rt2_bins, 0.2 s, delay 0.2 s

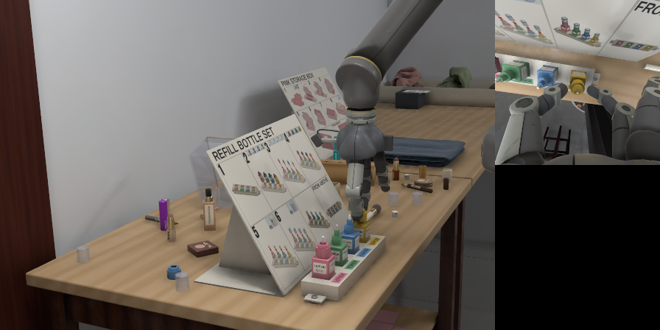R 383 272 105, 0 0 -100, 11 -99 0, 35, tips 0 -31 176, 30 122 159, 0 28 178, -30 123 159. Base. Camera -64 1630 543, 45 -86 -24, -89 -46 -3

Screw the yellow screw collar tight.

0 128 128 128 128 128 128 238 128 132 128 128 128 128 128 129 128 128 128 128 128 128 128
